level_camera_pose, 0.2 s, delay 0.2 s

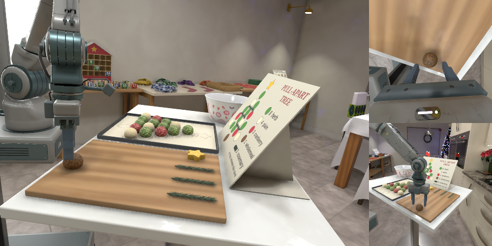R -247 240 520, 0 100 0, 38 0 -93, 60. Base. Camera 303, 3 28 96, 99 -10 0
R438560380500600500538500407060 B500500500

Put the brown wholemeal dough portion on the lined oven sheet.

R438564380
